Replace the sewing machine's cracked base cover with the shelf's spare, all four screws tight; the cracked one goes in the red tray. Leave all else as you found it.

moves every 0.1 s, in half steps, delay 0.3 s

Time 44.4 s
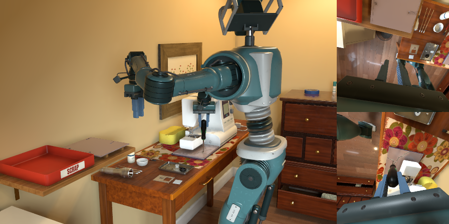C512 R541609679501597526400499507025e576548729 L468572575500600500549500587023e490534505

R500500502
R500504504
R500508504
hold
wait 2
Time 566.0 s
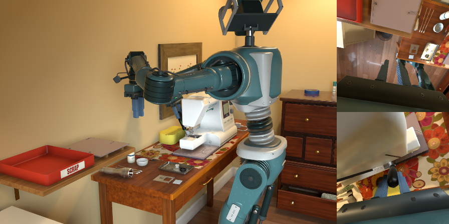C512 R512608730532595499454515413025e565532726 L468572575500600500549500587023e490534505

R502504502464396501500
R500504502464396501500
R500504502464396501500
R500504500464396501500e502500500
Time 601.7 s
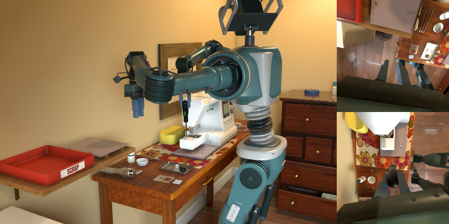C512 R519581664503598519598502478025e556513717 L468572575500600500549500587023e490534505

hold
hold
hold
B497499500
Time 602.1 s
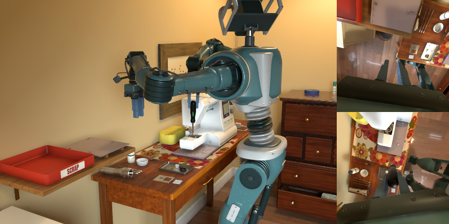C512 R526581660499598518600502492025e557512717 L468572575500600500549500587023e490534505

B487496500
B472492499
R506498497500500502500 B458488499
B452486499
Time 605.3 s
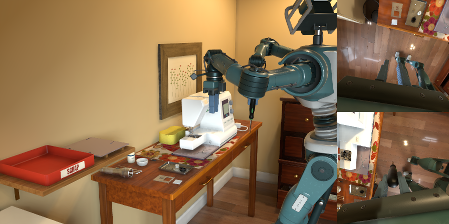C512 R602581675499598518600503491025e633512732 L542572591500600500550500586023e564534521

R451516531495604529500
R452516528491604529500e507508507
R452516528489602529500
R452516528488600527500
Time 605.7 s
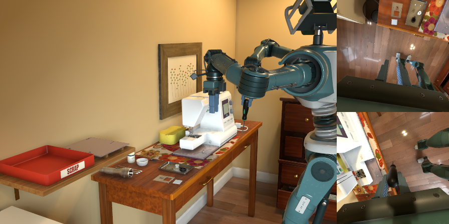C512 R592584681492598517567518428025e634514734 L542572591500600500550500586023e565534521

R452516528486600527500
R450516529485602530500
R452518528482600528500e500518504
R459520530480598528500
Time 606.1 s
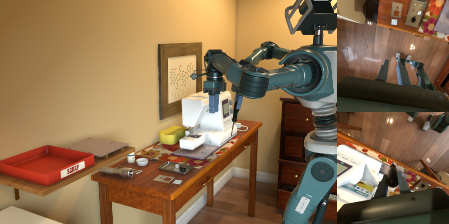C512 R582587687485597517495516401025e635518736 L542572591500600500550500586023e565534521

R467522529478596526500
R472524527478596524500
R476526526478596520500
R482528526478596518500
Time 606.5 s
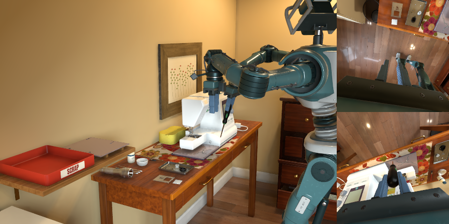C512 R572592694478596516428495431025e636523737 L542572591500600500550500586023e565534521

R488530525478594518500e507526505
R492528523480586518500
R494524519483574516500
R497516512489550509500
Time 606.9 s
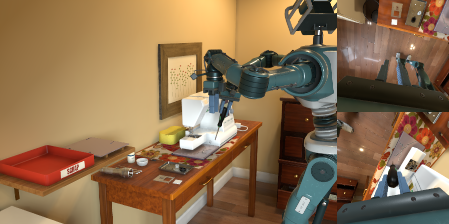C512 R568597699476596517403478489025e636529738 L542572591500600500550500586023e565534521

R499510508494528505500
R500504504496512502500
hold
R500498500
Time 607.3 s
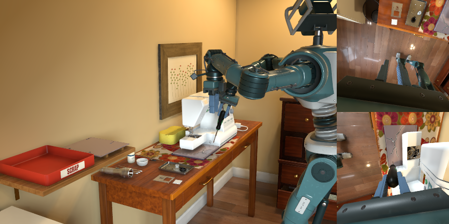C512 R567602703475595518413470538025e638534739 L542572591500600500550500586023e564534522

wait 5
R498500500
hold
hold
hold
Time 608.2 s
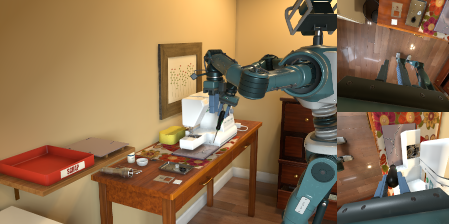C512 R567602703475595517413470540025e638535739 L542572591500600500550500586023e564534522

R509522527
R515542553
R510540543
R501524516
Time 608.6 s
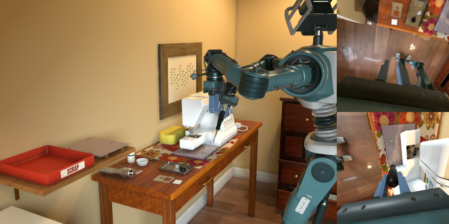C512 R567603703475595517413470539025e638535739 L542572591500600500550500586023e564534522

R498510500
hold
hold
hold
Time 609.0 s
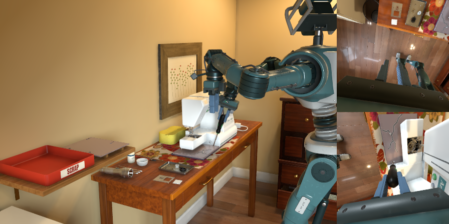C512 R569609710475595518413470539025e642538741 L543572591500600500550500586023e564534522

R500502500
R498496500
R494496503
R491498507
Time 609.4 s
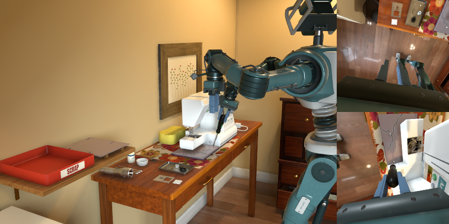C512 R569609710475595518413470539025e642538741 L543572591500600500550500586023e564534521

R492498505
hold
hold
R500500500
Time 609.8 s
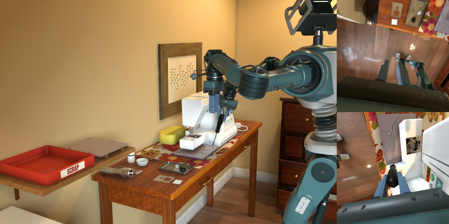C512 R567609712475595517413470540025e642538741 L542572591500600500550500586023e564534522

hold
hold
R502500502
R500504502e500494500
R498508502
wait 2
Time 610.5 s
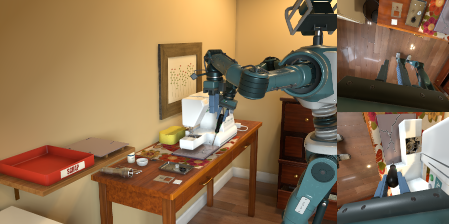C512 R567609712475595517413470540025e642538741 L542572591500600500550500586023e564534522

hold
R500500500
R500496500
R502496500
R502496498
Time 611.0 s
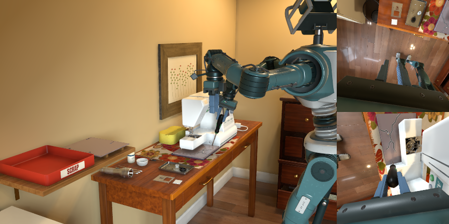C512 R567609712475595517413470540025e642537741 L542572591500600500550500586023e565534521

R502498498
hold
hold
hold
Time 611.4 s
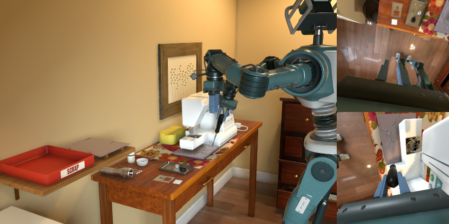C512 R567609712475595517413470540025e642537741 L542572591500600500550500586023e565534521

hold
R500504502
R498508502
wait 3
R500500500
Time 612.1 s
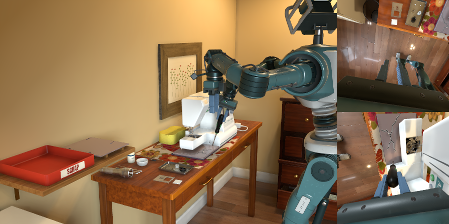C512 R567609712475595517413470540025e642538741 L543572591500600500550500586023e565534521

R502496500
hold
R500496498
hold
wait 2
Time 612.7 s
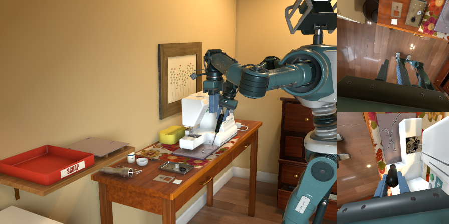C512 R567609712475595517413470540025e642537741 L542572591500600500550500586023e565534521

R500500498
R498500498
R498504498
R498508500
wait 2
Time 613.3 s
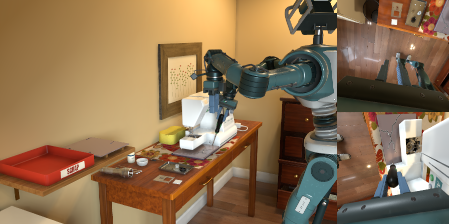C512 R567609711475595517413470540025e641538741 L542572591500600500550500586023e565534521

hold
R500500500
R500498500
R502496502
R502496504
R502498504
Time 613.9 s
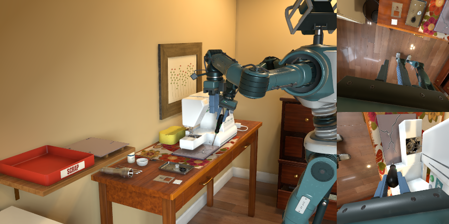C512 R567609711475595517413470540025e641538741 L542572591500600500550500586023e565534521

hold
hold
hold
hold
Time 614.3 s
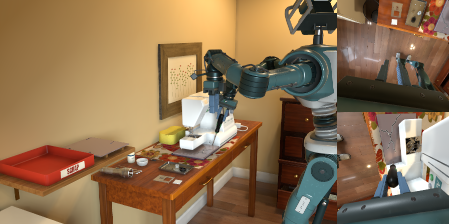C512 R567609712475595517413470540025e642537741 L542572591500600500550500586023e565534521

hold
R500504500
R498508500
hold
R500504502
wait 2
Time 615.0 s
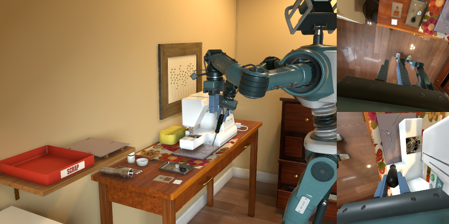C512 R567609712475595517413470540025e642538741 L543572591500600500550500586023e565534521

R500500500
R500496498
R502496498
R502496496
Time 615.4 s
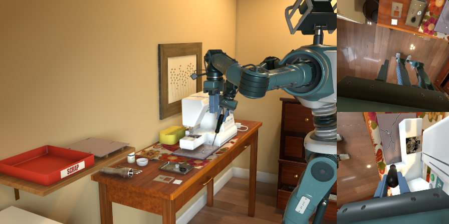C512 R567609712475595517413470540025e642538741 L543572591500600500550500586023e565534521

hold
hold
hold
R500500500
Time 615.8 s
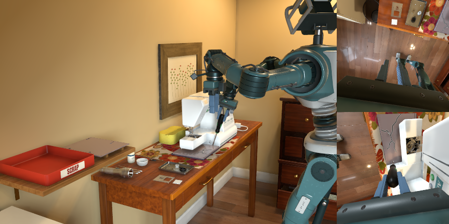C512 R567609711475595517413470540025e642538741 L542572591500600500550500586023e565534521

hold
R498504500
R498508502
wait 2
R500500500
R502496500
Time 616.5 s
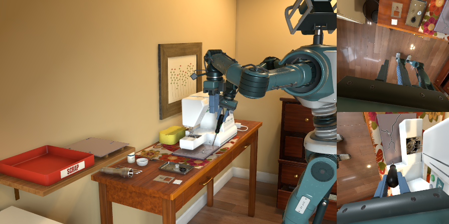C512 R567609711475595517413470540025e642538741 L542572591500600500550500586023e565534521

R502494502
hold
hold
hold
R500500502
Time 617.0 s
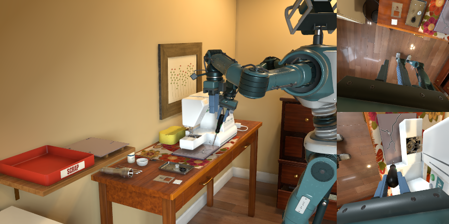C512 R567609712475595517413470540025e642538741 L542572591500600500550500586023e565534521

hold
R500504502
R498508502
hold
R500502500
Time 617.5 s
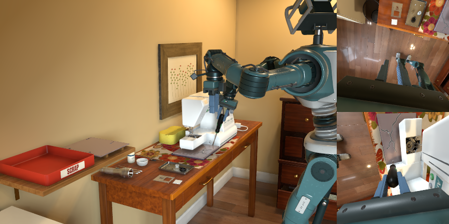C512 R568609712475595517413470540025e642538741 L542572591500600500550500586023e565534521

R500502500
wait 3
R500504498502494500500
R500504498511458493500
R500504500521418484500e492480497
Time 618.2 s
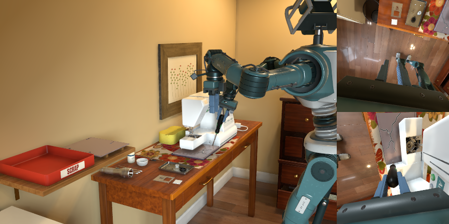C512 R567610712475595517413470540025e642538741 L542572591500600500550500586023e565534521

R500504500524400480500
R500504500526396480500
R500504500526396482500e492480499
R500504500526396482500
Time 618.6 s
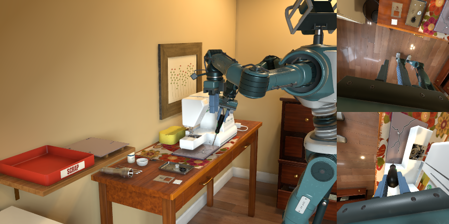C512 R567610712475595518403477489025e641535741 L542572591500600500550500586023e565533521

R500504500526398480500
R500504502526398480500e491482495
R500504502526396480500
R500504502524402482500
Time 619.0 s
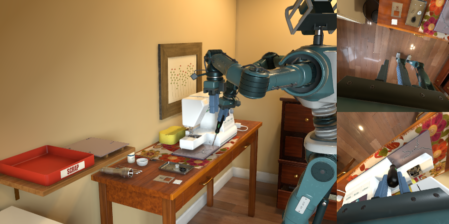C512 R568610712475595518431495428025e640531741 L543572591500600500550500586023e565534521

R500504502515440489500
hold
hold
R500504500500500500500
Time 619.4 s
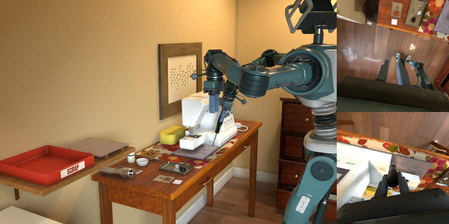C512 R568610712475595517499518402025e639527740 L543572591500600500550500586023e565533521

hold
hold
R498504500511458491500
R496504500523416484500
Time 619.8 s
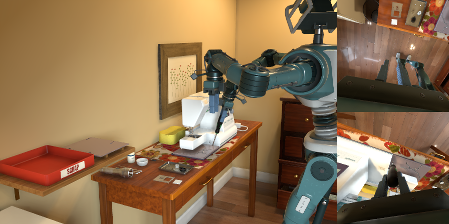C512 R568610712474595518500518402025e639527740 L543572591500600500550500586023e565533521

R496504502526400480500
R498504502526398480500e491480493
R498504502526398482500
R498504502526396482500
